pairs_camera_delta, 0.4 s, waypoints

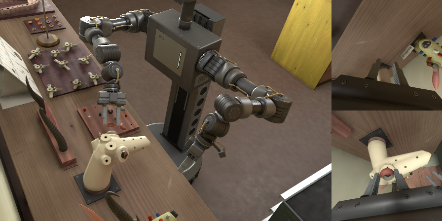R -221 48 1282, 1 99 -15, 94 4 34, 40. L 64 212 1192, -54 77 35, -30 21 -93, 34. Base. Camera 1162, 13 -72 -68

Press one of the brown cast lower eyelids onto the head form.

R: position x=+3 y=+18 z=-8 rotation rx=-3.9 ry=+8.8 rz=-3.1 grip=-10 | L: position x=+0 y=+0 z=+0 | base forward=+0 left=+0 turn_left=+0.0
